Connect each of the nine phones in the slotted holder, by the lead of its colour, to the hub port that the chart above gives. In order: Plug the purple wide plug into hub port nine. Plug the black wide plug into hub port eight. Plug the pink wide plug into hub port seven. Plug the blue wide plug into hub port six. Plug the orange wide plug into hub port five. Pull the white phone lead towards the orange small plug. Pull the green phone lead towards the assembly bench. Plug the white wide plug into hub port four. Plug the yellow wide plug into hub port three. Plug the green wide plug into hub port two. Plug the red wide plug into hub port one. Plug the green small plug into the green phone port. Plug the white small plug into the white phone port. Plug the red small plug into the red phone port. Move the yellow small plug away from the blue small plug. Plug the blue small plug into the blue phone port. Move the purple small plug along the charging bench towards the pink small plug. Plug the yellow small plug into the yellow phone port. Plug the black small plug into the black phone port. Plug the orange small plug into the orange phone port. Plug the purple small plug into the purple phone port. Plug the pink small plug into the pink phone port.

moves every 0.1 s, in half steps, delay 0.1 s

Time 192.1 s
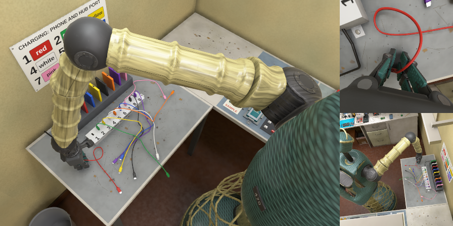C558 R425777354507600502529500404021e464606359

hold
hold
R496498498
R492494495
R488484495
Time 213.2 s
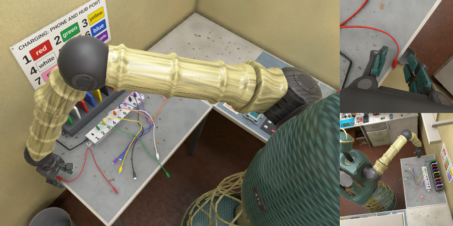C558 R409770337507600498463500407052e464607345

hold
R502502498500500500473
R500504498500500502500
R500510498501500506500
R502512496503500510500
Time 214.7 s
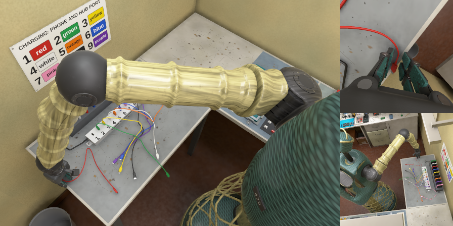C558 R409776336494600503461500408025e464609337

hold
R500500498
hold
R500502500
R502502500500500500497
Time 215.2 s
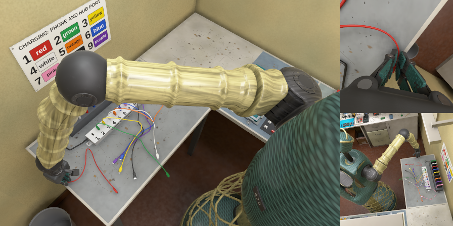C558 R409777336494600503461500408008e464609337

R502504500
hold
hold
hold
hold
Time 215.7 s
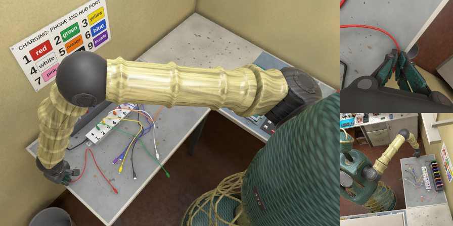C558 R409777336494600503461500408007e464610337

hold
hold
hold
R496492502
R492480505
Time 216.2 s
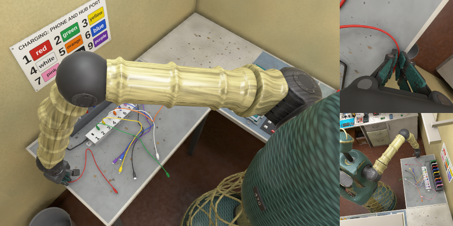C558 R409777336494600503461500408007e464609337

R484460517500506502500
R481446528497514506500
R485450533493530513500
R493464536490544523500
R497476530486550527500
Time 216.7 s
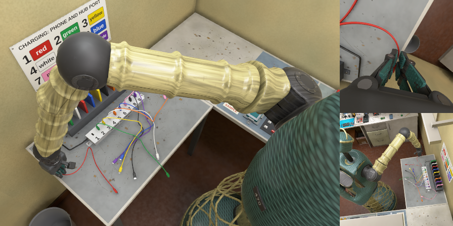C558 R405766343484599501443491418007e466599342

R498480526481552528500
R500486524479552528500
R502488526477552530500
R504490524475548528500e503500605
R504488524473548528500
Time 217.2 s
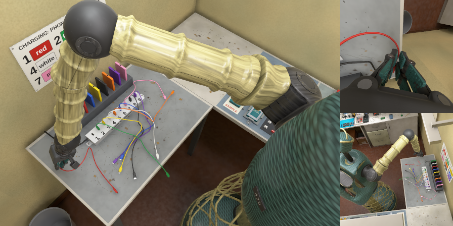C558 R405762350457590497419460458007e467595363

R506488525471546528500
R507490529470546525500
R509488531468546523500
R509488529466546523500
R513490529466546523500e530558619
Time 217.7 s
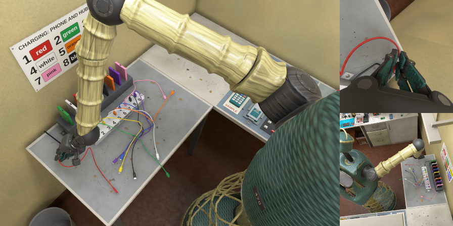C558 R408758358436577498424436510007e473604399

R513490529468546523500e531558603
R515490529468546521500e532562593
R517492532468548521500e529562579
R517492532468548523500
R518494528470548523500
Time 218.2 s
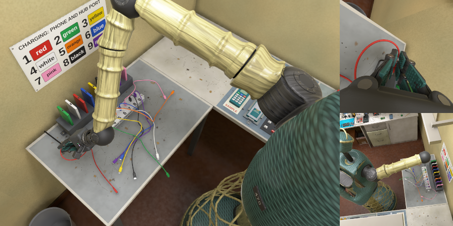C558 R412756366423563510454433558007e481619422

R520494528470548523500
R520494526472548526500
R522494526471548528500
R522496526473546530500
R522496526473546532500
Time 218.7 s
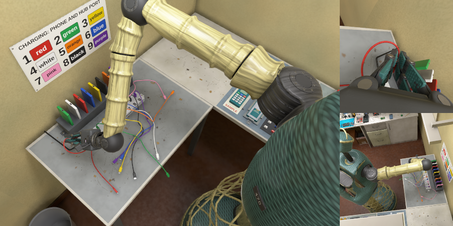C558 R417754374419549532502448585007e485634431

R522496524473546534500
R524498524471544536500
R528500525471542536500
R532502527471538538500
R534506529473534538500
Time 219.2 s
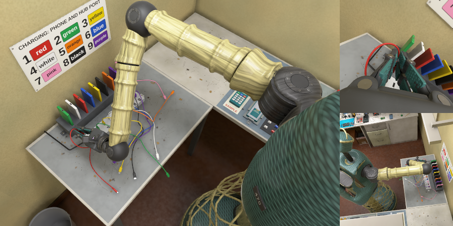C558 R424753381423534554550481584007e488648433

R534520529477524528500
R532532527484514519500
R521532518
R509528507
R502514498
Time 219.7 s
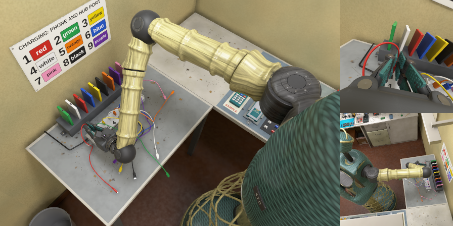C558 R431760387425529560562500578007e490656435

R500504498500500500500
hold
hold
hold
hold
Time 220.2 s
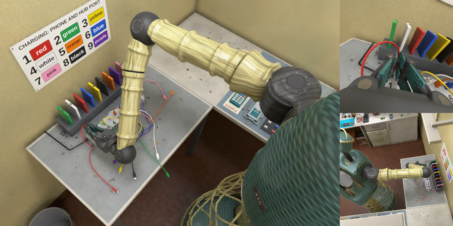C558 R431761387425529560562500578007e490657435

hold
hold
hold
hold
hold
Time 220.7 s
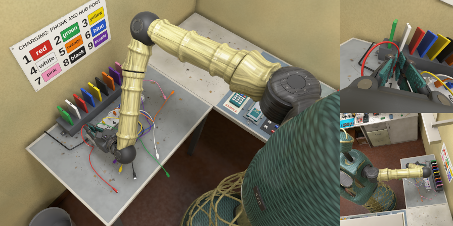C558 R431761387425529560562500578007e490657435

hold
hold
R512500495
R521502494
R514504497
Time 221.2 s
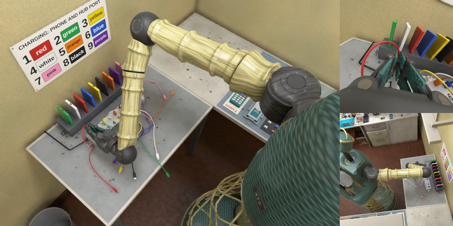C558 R433761387425529560562500578007e490657435

R502506500
R496506502
R496506502
R498506504
R498506502
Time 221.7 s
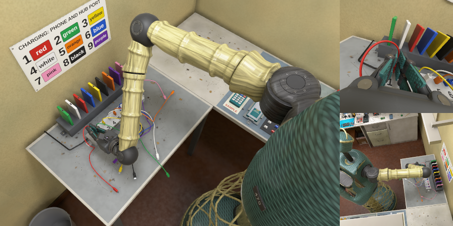C558 R433763387425529560562500578007e490658434

hold
R500502500
hold
hold
hold
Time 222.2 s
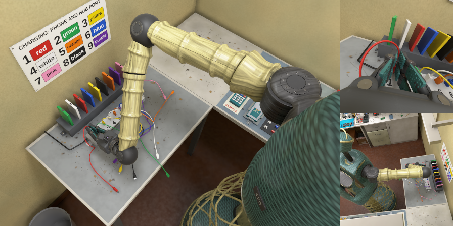C558 R432763387425529560562500578007e490658434

hold
hold
hold
hold
hold
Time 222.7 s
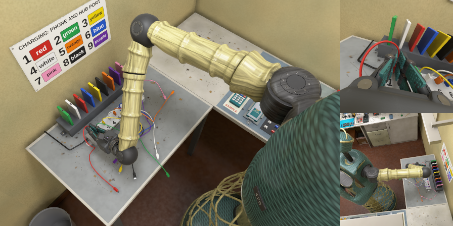C558 R432763387425529560562500578007e490658434

R498504500
R498506498
R496506498
R496506498
R494506499
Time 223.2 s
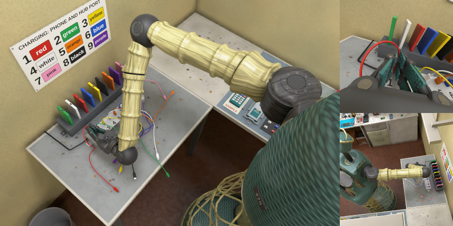C558 R432763387425529560562500578007e490659434

R492506503
R492506505
R492506505500500502500
R498504500507500511500
R504504496514500519500
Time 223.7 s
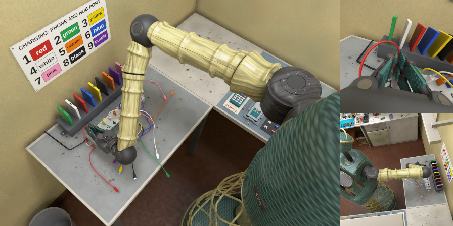C558 R432764388425526560562499578007e489660433

R507506495518500526500
R509508493516500523500
R505508494511500515500
R502506496
hold
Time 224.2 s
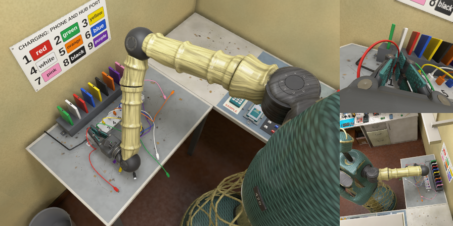C558 R433764387422506562562500578007e485666425

hold
R500504498
hold
hold
hold
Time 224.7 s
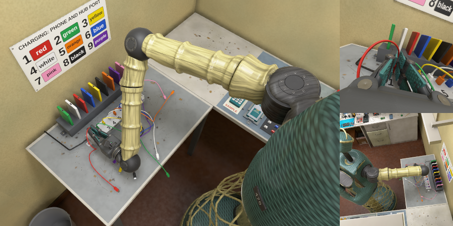C558 R433764387422506562563500578007e485667425

R500504500
hold
R500506500
R500512498
R500520498
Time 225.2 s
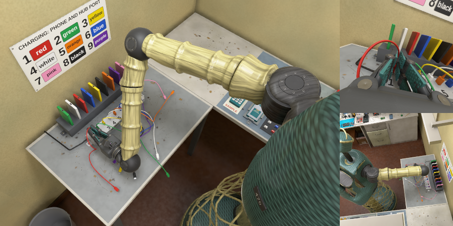C558 R433765387422506562563500578007e485667425

R500524500
R500526500
R500522500
R500520500
R500514500
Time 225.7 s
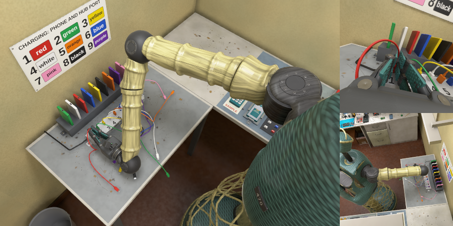C558 R433766386422504563563500578007e485669424

R498508500
hold
R500506500
hold
hold
